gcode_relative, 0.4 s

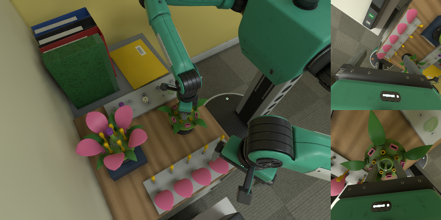R 512 3 925, -1 0 -100, -61 -79 0, 49. L 575 319 1158, 0 -1 -100, 42 -91 0, 110. Base. Camera 799 349 1716, -24 -43 -87, -87 50 -1

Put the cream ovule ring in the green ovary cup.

T1 G91 G1 X30.7 Y-58.3 Z44.3 A-0.1 B0.0 C-5.1 S43.7
